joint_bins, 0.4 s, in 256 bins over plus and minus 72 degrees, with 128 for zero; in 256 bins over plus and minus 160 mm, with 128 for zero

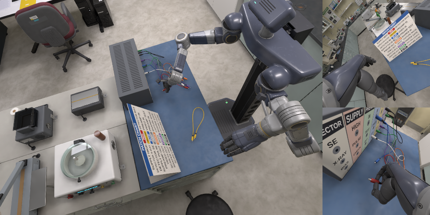R joints 20 76 -88 80 52 -105 152, 552 -129 907, 26 20 -95, 1 -98 -20, 0, tips 17 35 106, 19 55 108, 7 45 63, -11 43 56, -22 42 50. L joints 81 98 -30 87 90 -113 9, 377 433 1260, 0 0 -100, -100 0 0, 96, tips 15 12 123, 21 -106 124, 4 -106 125, -13 -107 122, -28 -104 102. Torso joints 568. Base. Camera 639 575 1994, -2 -47 -88, -96 27 -12

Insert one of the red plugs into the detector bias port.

126 127 127 123 128 131 127 1 128 122 132 127 134 133 128 129 127 128 128 128 128 128 128 128 128 128 128 128 128 128 255 128 128 128 128 128 128 128 128 128 128 128 128 128 128 128 128 128 128 128
